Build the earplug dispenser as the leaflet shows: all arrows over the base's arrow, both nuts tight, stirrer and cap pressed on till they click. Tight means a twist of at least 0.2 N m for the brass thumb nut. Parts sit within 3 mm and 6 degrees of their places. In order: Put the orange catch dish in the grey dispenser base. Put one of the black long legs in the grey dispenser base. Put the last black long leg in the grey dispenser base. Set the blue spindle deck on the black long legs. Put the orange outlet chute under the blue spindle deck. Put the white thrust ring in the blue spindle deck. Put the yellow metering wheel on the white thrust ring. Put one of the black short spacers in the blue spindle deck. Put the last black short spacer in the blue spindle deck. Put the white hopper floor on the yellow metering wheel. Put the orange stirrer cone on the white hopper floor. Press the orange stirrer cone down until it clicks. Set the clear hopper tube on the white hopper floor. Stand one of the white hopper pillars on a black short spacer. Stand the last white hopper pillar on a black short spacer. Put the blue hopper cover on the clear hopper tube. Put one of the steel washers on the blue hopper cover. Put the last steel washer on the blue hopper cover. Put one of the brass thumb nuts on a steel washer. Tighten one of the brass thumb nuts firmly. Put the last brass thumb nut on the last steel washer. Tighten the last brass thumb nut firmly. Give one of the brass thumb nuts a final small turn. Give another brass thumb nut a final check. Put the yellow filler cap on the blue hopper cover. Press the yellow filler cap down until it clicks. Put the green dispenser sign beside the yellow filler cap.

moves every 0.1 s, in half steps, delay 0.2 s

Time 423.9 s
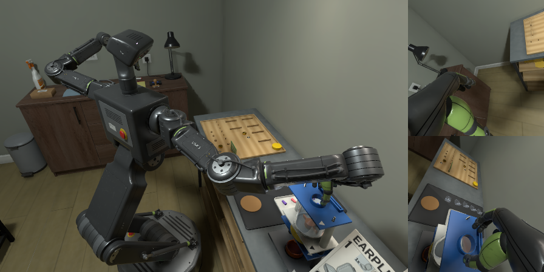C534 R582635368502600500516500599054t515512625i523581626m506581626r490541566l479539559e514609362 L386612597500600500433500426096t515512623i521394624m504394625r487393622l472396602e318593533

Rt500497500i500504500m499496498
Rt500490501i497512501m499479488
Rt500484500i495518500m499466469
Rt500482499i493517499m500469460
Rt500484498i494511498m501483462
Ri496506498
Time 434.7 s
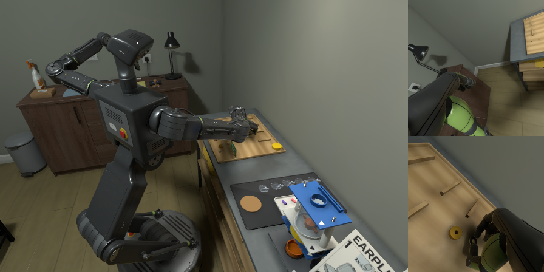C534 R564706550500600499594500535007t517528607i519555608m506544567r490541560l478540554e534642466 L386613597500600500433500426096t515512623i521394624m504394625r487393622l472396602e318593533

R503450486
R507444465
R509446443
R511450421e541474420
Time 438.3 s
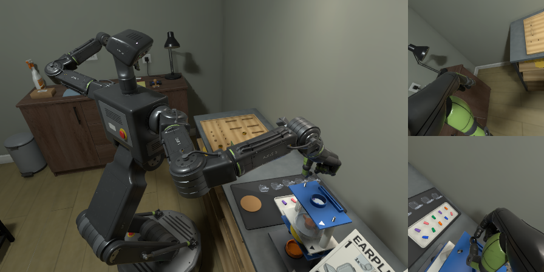C534 R584632380501600500593499536006t517529607i518556609m507544568r490542560l479540554e491601353 L386612597500600500433500426096t515512623i521394624m504394625r487393622l472396602e318593533

R513482404
R512508416t499501499i501495497
R510534435t499501498i501494496
R506548459t499502498m500500499r500500499
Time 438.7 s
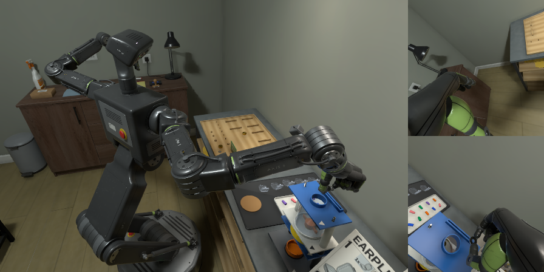C534 R587628358502600500593498536006t517529607i518556609m507544568r490542560l479540554e494602354 L386612597500600500433500426096t515512623i521394624m504394625r487393622l472396602e319593533

R504550484m500500498l500500499
R504540498i501495497r500500498
R502528502t499501499i501496498r500500499
R500514504m500500501r500500501l501500501
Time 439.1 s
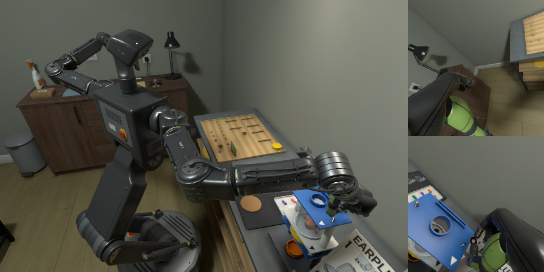C534 R588638350502600500593499536006t517529607i519555608m507544566r490542559l478540554e494606353 L386612596500600500433500426096t515512623i521394624m504394625r487393622l472396602e319593533

hold
R500498502m500500502
hold
hold
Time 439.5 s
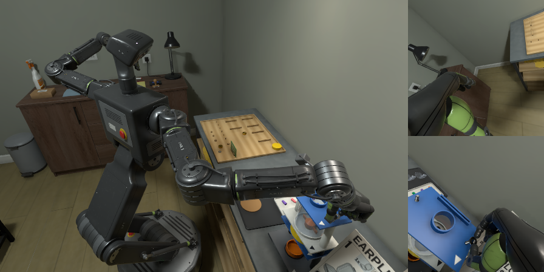C534 R588641350502600499593499536006t517528607i519555608m507544567r490542560l479540554e494607353 L386612597500600500433500426096t515512623i521394624m504394625r487393622l472396602e319593533

hold
R501498506
R501496508
hold
hold
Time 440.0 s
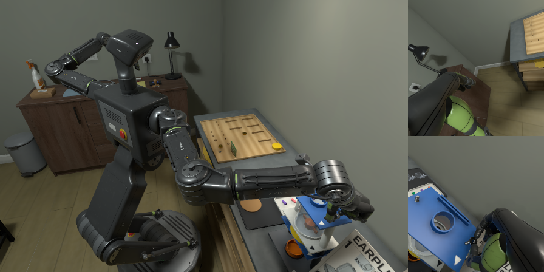C534 R588641351502600499593498536006t517528607i519555608m507544568r490542560l479540554e494607353 L386612597500600500433500426096t515512623i521394624m504394625r487393622l472396602e319593533

hold
R500500502
R500502502502500500500
R502504502
R502506502502500502500
R502506504
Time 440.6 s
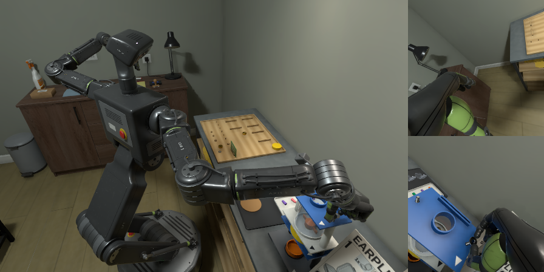C534 R588641351502600500593498536006t517528607i519555608m507544568r490542560l479540554e494607353 L386612597500600500433500426096t515512623i521394624m504394625r487393622l472396602e319593533

R500506504
R500506504
R500508502
R500498502
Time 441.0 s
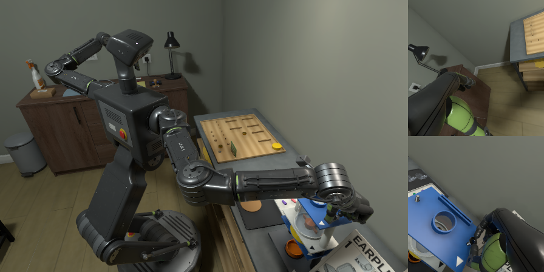C534 R589643351501600501593498536006t516528607i519555608m507544568r490542560l479540554e494608353 L386612597500600500433500426096t515512623i521394624m504394625r487393622l472396602e319593533

hold
hold
hold
hold
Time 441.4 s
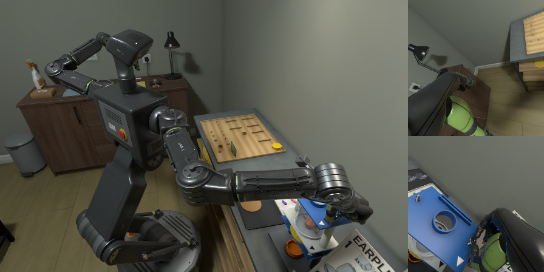C534 R589643351501600501593499536006t516529607i519555608m507544568r490542560l479540554e494608353 L386612597500600500433500426096t515512623i521394624m504394625r487393622l472396602e319593533

hold
Rt501501499
R498496502498500496500
R498494502497500494500
R496494502495500494500
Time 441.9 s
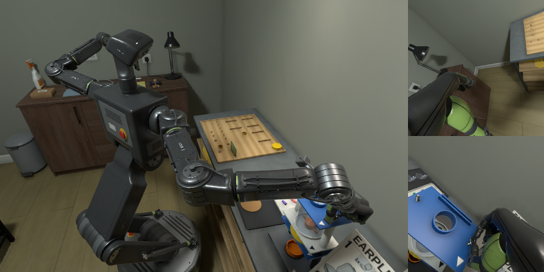C534 R589643351502600500593498536006t517528607i519555608m507544568r490542560l479540554e494608353 L386612597500600500433500426096t515512623i521394624m504394625r487393622l472396602e319593533

R496494502495500494500
R498496504498500496500
hold
R500498502
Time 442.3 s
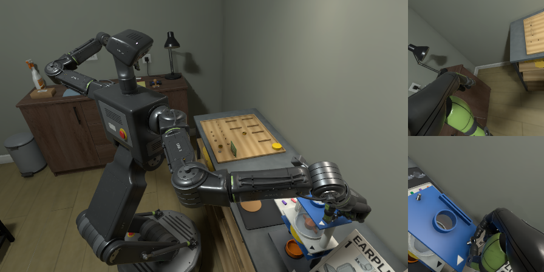C534 R588642351506600498593495536006t517528607i519555608m507544568r490542560l479540554e491608352 L386612597500600500433500426096t515512623i521394624m504394625r487393622l472396602e319593533

hold
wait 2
R500498502498500498500
R502498502498500496500
R502498502497500494500
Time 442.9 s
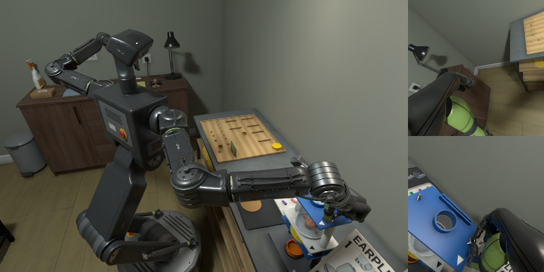C534 R588642351507600497593494536006t517528607i519555608m507544568r490542560l479540554e491608352 L386612597500600500433500426096t515512623i521394624m504394625r487393622l472396602e319593533

R500498502495500494500
R500498502495500494500
R500498502495500494500
R500500502
